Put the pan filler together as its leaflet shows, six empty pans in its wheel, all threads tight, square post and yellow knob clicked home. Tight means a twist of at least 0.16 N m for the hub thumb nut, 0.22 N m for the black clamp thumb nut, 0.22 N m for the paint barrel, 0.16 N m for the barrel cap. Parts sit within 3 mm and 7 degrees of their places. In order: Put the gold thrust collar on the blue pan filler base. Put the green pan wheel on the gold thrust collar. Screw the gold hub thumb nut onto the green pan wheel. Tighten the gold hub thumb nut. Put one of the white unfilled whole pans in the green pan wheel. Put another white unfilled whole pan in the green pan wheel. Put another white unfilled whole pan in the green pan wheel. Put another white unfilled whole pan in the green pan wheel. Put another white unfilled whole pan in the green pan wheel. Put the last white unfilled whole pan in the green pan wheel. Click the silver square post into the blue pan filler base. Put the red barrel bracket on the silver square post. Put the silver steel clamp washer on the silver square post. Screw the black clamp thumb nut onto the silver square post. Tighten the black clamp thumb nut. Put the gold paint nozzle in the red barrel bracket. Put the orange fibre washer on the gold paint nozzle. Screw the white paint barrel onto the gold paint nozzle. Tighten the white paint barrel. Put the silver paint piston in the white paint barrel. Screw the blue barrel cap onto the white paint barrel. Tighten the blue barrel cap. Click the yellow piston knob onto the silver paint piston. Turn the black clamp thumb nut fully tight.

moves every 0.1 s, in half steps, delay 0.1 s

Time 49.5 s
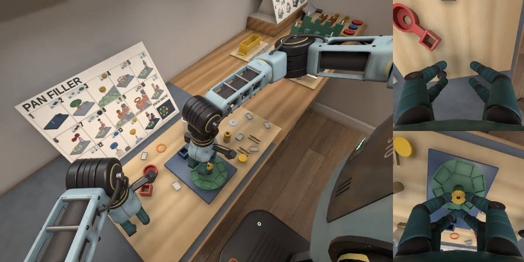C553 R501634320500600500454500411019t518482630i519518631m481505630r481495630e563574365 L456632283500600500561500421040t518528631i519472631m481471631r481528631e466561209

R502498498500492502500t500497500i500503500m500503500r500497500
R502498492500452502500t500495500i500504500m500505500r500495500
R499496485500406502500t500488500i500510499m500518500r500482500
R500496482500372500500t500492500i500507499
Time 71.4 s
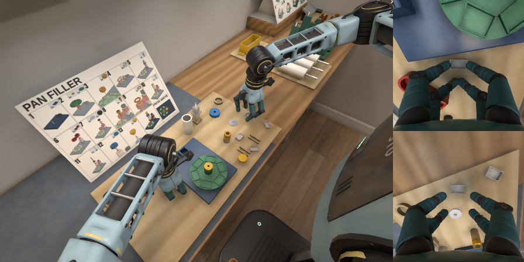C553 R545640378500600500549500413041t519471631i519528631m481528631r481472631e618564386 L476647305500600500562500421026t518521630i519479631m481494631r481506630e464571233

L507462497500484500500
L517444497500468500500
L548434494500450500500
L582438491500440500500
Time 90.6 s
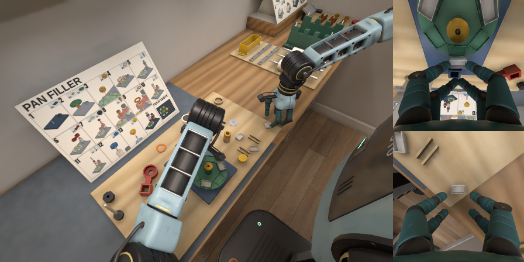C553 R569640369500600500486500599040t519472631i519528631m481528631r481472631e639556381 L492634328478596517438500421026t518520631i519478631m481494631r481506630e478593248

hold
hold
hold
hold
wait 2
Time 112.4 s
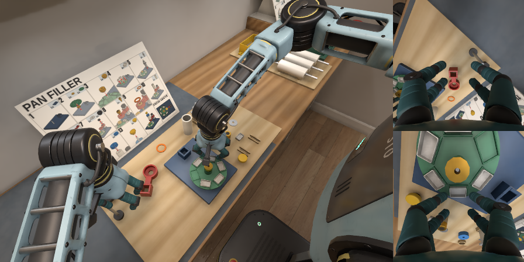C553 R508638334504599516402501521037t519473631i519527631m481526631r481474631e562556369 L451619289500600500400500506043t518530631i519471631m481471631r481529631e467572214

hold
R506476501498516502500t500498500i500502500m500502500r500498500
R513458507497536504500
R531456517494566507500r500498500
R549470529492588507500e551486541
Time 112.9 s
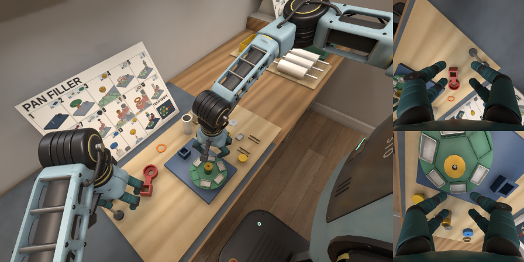C553 R509634334505599515406500533040t519472631i519528631m481528631r481473631e563555370 L451619289501600500400501506043t518530631i519471631m481471631r481529631e467572214

R562486536492604507500e562492546
R567494539493608505500
R569500539494610501500
R569500539492610498500
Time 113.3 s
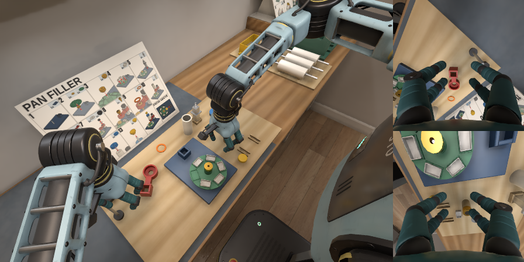C553 R520631340507600506442499581041t519472631i519529631m481528631r481472631e574553378 L451619289501600500400501506043t518530631i519471631m481471631r481529631e467572214

R570500537495610495500
R569502539495610493500
R568508537496610491500
R562518536496610489500e570506519
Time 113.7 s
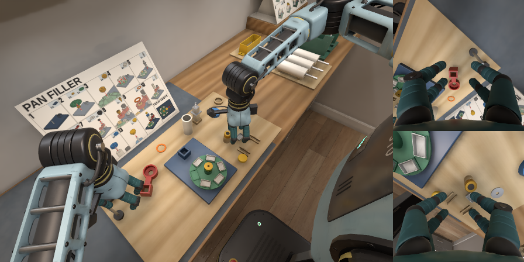C553 R532632347510599497505503600041t519472631i519529631m481528631r481472631e588554385 L451619289501600500400501506043t518530631i519471631m481471631r481529631e467572214

R550534527499608485500
R533544519499602484500
R516534510501572488500
hold
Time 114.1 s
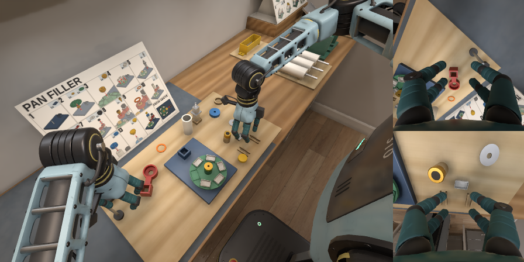C553 R540638351513598488564501577041t519472631i519529631m481528631r481472631e598556387 L451619289500600500400500506043t518530631i519471631m481471631r481529631e467573214

R502504498500510498500
R502500498
hold
hold
hold
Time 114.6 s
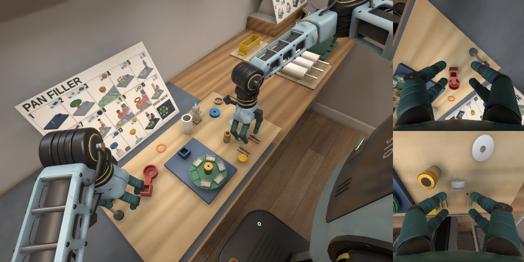C553 R540639351514598486571500571041t519472631i519529631m481528631r481472631e598558387 L451619289500600500400500506043t518530631i519471631m481471631r481529631e467572214

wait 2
R500508500500498500500
R500516502500496500500
R500528502
R500532500
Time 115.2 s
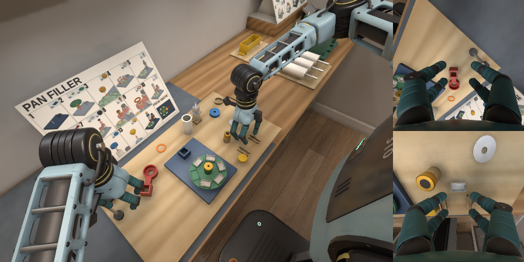C553 R540641352514598487570500572041t519472631i519529631m481528631r481472631e598558387 L451619289500600500400500506043t518530631i519471631m481471631r481529631e467572214

R500530498
R502522498t500505500i500495500m500495500r500505500
hold
Rt500505500i500495500m500495500r500505500
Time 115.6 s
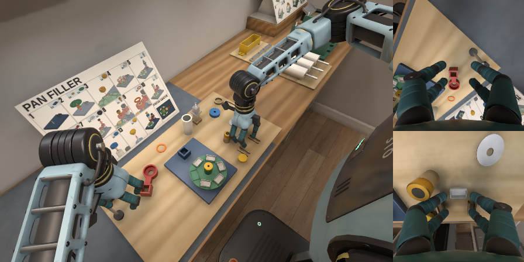C553 R540646352514598487569500572036t519474631i519527631m481526631r481474631e596561386 L451619289500600500400500506043t518530631i519471631m481471631r481529631e467572214

Rt500505500i500495500m500495500r500505500
Rt500505500i500495500m500495500r500505500
Rt500505500i500495500m500495500r500505500
Rt500499500i500500499m500499500r500505500
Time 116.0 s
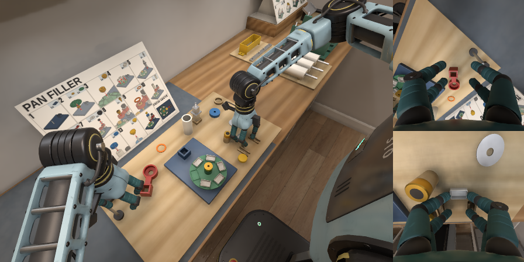C553 R540646352514598487569500572027t519479631i519522631m481522632r481480631e597561386 L451619289500600500400500506043t518530631i519471631m481471631r481529631e467572214

Ri500500499r500505500
Rm500500499r500505500
Rr500505500
Rr500505500
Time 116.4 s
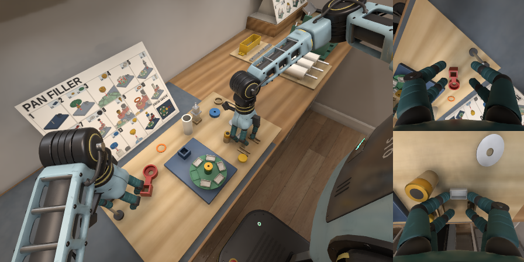C553 R540646352514598487569500572029t519478631i519523631m481522631r481485631e597561386 L451619289500600500400500506043t518530631i519471631m481471631r481529631e467572214

Ri500501500r500505500
Rr500505500
Rr500505500
Rr500505500
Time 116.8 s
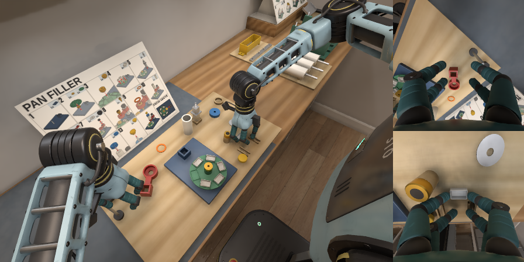C553 R540646352514598487569500572030t519478631i519524631m481522631r481490631e597561386 L451619289500600500400500506043t518530631i519471631m481471631r481529631e467572214

Rt500502500i500498500m500498500r500501500
Rt500505498i500493498m500493498r500505497
Rt500506498i500492498m500491498r500506497
Rt500506498i500492498m500490497r500506497
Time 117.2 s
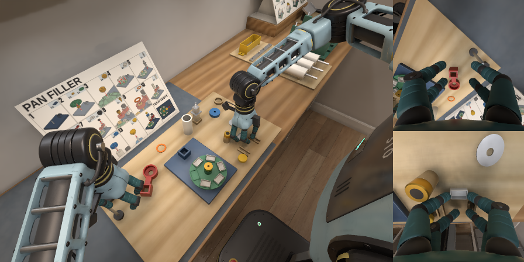C553 R540646352514598487569500572027t519480631i519522631m481522631r481496630e597561386 L451619289500600500400500506043t518530631i519471631m481471631r481529631e467572214

Rt500505499
Ri500492498
Rm500492498
hold
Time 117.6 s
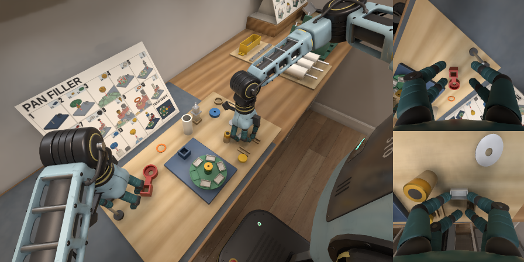C553 R540646352514598487569500572026t519480631i519522631m481521631r481500628e597561386 L451619289500600500400500506043t518530631i519471631m481471631r481529631e467572214

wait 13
R498492498
R498482498
R500460498
R502438498500502500500
R500416498502512500500
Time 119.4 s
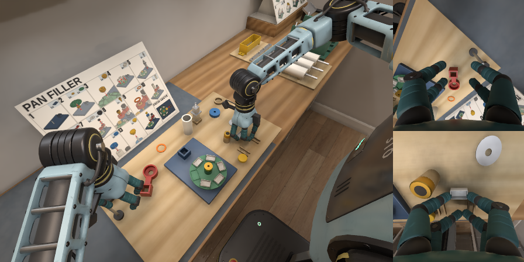C553 R539643352514598487569500572026t519480631i519522631m481514629r481500628e597560387 L451619289500600500400500506043t518530631i519471631m481471631r481529631e467572214

R495406495504528501500
R478422479508548502500e490462500
R457448462510566502500
R439476448510576502500
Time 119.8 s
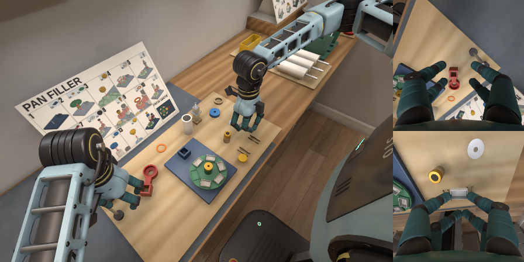C553 R538629351511599487579499561026t519480631i519522631m481514629r481500628e600554387 L451619289500600500400500506043t518530631i519471631m481471631r481529631e467572214

R430490442508580502500
R429498440505580503500
R429498440505582505500
R429498440503582505500
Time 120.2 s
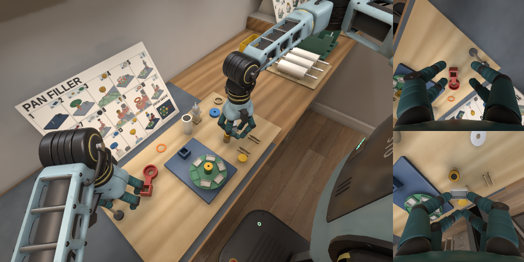C553 R526626342505599489598497519026t519480631i519522631m481514629r481500628e588552385 L451619289500600500400500506043t518530631i519471631m481471631r481529631e467572214

R429498440503582507500
R429500440501582506500
R429500440498582508500
R429500440496582507500e437506458
